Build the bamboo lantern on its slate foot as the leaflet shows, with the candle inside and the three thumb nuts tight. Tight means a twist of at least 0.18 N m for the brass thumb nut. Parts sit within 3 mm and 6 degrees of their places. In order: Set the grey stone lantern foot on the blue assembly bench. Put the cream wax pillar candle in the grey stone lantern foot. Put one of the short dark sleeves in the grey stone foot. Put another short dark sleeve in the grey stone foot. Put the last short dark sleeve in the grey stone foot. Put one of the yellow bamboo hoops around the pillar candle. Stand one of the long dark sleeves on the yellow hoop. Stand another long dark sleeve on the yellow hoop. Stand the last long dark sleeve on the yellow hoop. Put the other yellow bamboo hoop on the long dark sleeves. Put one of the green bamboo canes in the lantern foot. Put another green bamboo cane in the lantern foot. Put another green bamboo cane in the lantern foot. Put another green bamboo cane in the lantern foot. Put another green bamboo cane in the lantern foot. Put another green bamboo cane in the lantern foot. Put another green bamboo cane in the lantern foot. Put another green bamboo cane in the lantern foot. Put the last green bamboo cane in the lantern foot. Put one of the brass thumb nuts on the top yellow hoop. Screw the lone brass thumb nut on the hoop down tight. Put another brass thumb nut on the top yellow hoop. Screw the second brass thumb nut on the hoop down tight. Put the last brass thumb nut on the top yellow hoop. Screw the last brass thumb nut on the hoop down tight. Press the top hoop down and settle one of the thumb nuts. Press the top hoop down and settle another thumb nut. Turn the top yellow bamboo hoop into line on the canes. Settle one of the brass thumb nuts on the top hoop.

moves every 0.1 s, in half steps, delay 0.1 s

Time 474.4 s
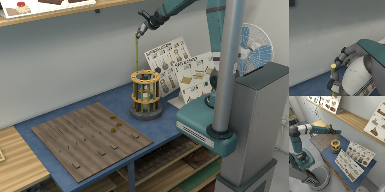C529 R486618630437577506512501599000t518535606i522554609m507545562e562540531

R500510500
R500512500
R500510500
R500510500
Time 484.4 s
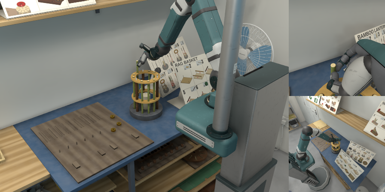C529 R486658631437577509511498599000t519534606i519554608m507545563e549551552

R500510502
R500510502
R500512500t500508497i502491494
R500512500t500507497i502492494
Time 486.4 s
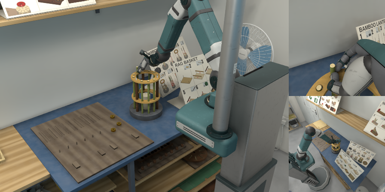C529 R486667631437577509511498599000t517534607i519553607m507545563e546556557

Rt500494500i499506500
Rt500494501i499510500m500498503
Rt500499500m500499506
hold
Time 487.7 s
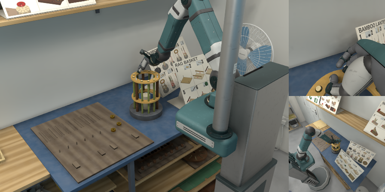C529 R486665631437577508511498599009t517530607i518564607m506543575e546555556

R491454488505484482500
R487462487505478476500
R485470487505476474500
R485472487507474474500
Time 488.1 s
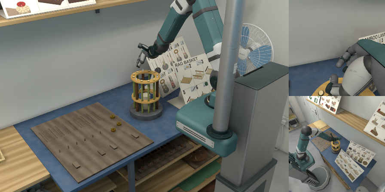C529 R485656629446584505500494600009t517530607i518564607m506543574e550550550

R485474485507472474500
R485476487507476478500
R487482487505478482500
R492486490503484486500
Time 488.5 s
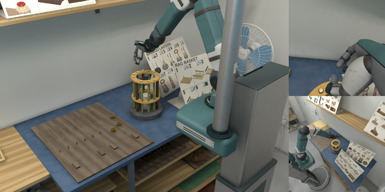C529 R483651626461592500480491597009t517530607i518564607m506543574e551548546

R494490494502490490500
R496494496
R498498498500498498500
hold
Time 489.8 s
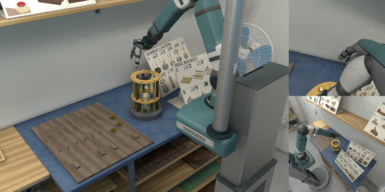C529 R482649624469595499470492595066t517492624i515604624m506543574e551547544

Rt499497499i500501500
hold
hold
hold
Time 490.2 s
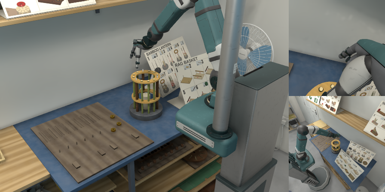C529 R482649624469595499470492595072t516488623i515606623m506543574e551547544

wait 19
R491510484502494498500t500502501i500498501
R482522467502488494500t500507502i500495502
R471536447502480492500
R463546432504474490500t500508501i500491501
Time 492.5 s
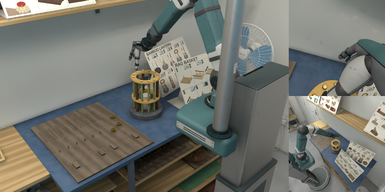C529 R480651621471596498466491594069t515490623i515604624m506543574e550547544

R458552420503470488500i500496500
R454556412503466486500t500510500i500493500
R452558408505464486500t500506500i500496499
R452558408505464488500t500509500i500497498
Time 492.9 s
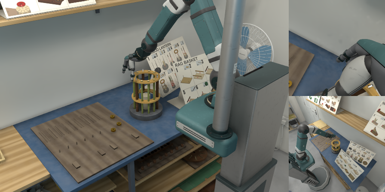C529 R473662605480598496446493584054t515499625i515594627m506543574e544549543

R452556410505466488500t500509500i500495499
R454558410505464488500t500509500i500491500
R454560412505464488500t500510500i500489500
R456566414506466490500t500510500i500490500
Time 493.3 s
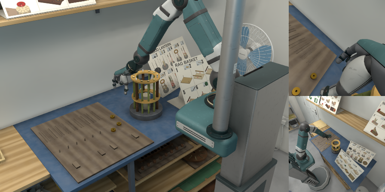C529 R464675587491600497425496567040t515510625i515586626m506543574e535553542

R460578424504470492500t500499500i500501500
R467590435504476494500t500506499i500494499m500500499
R476592455502482496500t500502500i500494500m501500500
R487586473502490498500i500495500
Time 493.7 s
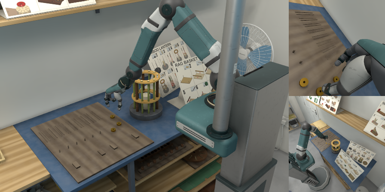C529 R456691572499600499412499548031t515515625i515579626m506543574e522562541

R493568486t500501500i500498500m500500501
R498546492500498500500t500514497i501487497m500500498
R498524496t500503500i500498500m499500500
Rt500508499i500492499m500500499
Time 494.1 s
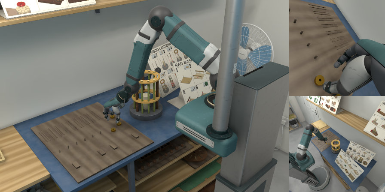C529 R454706568500600500410500544021t515521624i516571625m506543574e513572543

Rt499495501i499506501m500500501
hold
R502502500t500495501
R502514500
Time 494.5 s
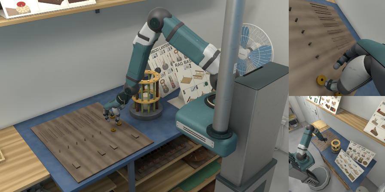C529 R454707568500600500410500544018t515524624i515570625m506543574e512573543

R504528502
R502538502
R502542500
R500534500
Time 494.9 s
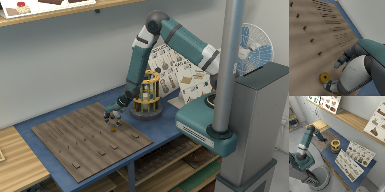C529 R455712568500600500410500544021t515521625i515572625m506543574e510577545

R500524500
R502518500
R500514500
R500508500
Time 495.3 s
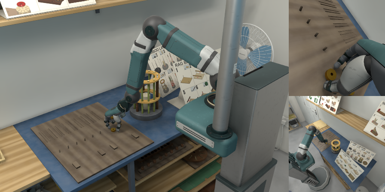C529 R455718568500600500410500544021t515521625i515572625m506543574e507582546

hold
hold
Rt500508500i500494500
Rt500514500i500488500
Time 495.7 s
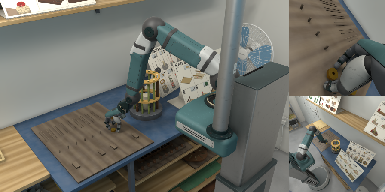C529 R455719568500600500410500544021t515521625i515572625m506543574e507583546

Rt500513500
Rt500506500i500494500
Rt500503498
Rt501507497i502492497m500500498
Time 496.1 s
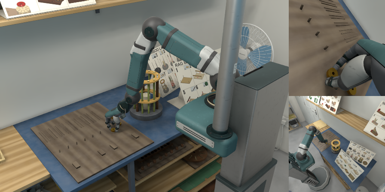C529 R455719568500600500410500544010t515529626i515566626m506543574e507583546

Rt501511496i502488496m500500497
Rm500500497
Rt501512497m500500497
Rm500500497
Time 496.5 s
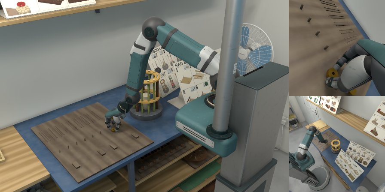C529 R455719568500600500410500544009t515529624i515564625m506543571e507583546

Rm500500497
hold
Rm500500497
hold
hold
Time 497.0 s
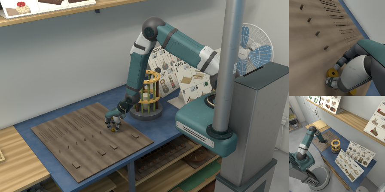C529 R455719568500600500410500544009t515529624i515564625m507543567e507583546

R500488500m500500497
R500472500
R500456500
R500442500m500501499
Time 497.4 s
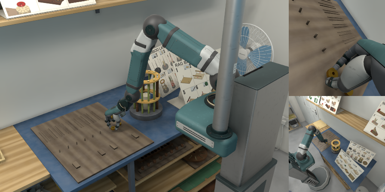C529 R455715568500600500410500544009t515529624i515564625m507543564e508580546

R502424500
R500406502
R502396504
R504392508500502500500
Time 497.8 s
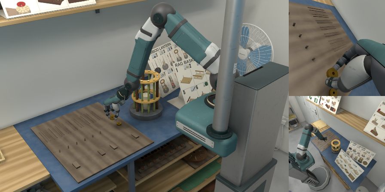C529 R455698568500600500410500544010t515529624i515564625m507544563e516568542

R513396519500506500500
R522402535500510500500
R533414555500514498500
R541426570500518498500
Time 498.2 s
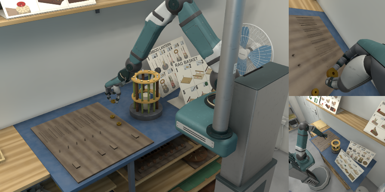C529 R458676573499600500413499548010t515529624i515564625m507544563e530554537

R548442582500520498500
R552452588500522500500
R554456592500522500500
R554456594500522498500
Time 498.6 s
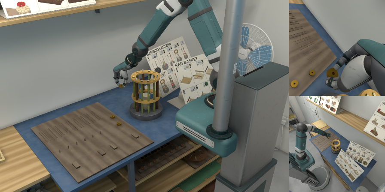C529 R468664590500600500421500561010t515529624i515564625m507544563e541549538

R556456593500522498500
R556456593502522500500
R556456591502520500500
R556456591500520498500
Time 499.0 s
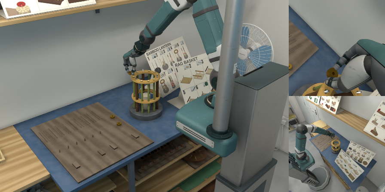C529 R479655609500600500432500573010t515529624i515564625m507544563e548547540

R556458591500520498500
R556464589502518500500
R550492578502516500500
R537524558500512500500
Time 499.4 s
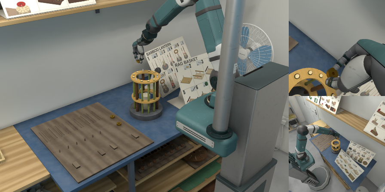C529 R490647627500600500442500582010t515529624i515564625m507544563e552547544

R522538535
R511536516502502500500
R506520502
R504508500500500500500
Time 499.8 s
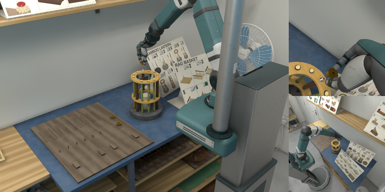C529 R493654633500600500446500584010t515529624i515564625m507544563e551550550

hold
hold
hold
R500502498
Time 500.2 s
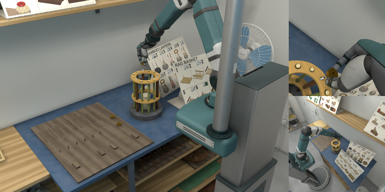C529 R493654633500600500446500584010t515529624i515564625m507544563e551550551

R500508498
R500512500
R500512500
R500512500
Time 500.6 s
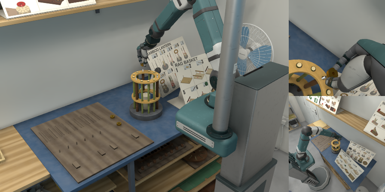C529 R493656633500600500446500584010t515529624i515564625m507544563e550551551

R500510500
R500510500
R500510500
R500510500
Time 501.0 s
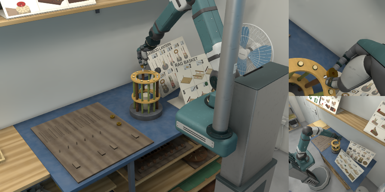C529 R493659633500600500446500584010t515529624i515564625m507544563e550551552

R500510500
R500510500
R500508500
R500508500
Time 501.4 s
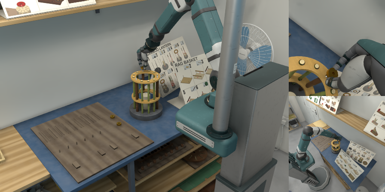C529 R493661633500600500446500584010t515529624i515564625m507544563e549552553

R500510500
R500510500
R500508500
R500504500
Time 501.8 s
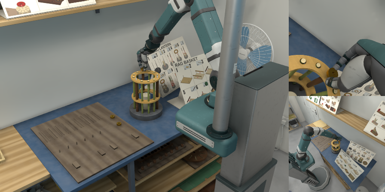C529 R493663633500600500446500584010t515530624i515565625m507544563e548553554

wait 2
Rt501505499i501495499m500500501
Rt500496500i500504500m500500502
Rt498495500i501505500m500500503
Rt493497500i507503500m500500503
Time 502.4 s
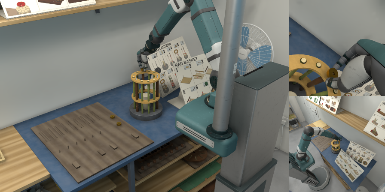C529 R493663633500600500446500584013t515528625i515567625m507544564e548553555

Rt487502500i512498500
Rt486506500i514494500m500500502
Rt490508500i509492500
Rt498509500i502491499m500500502
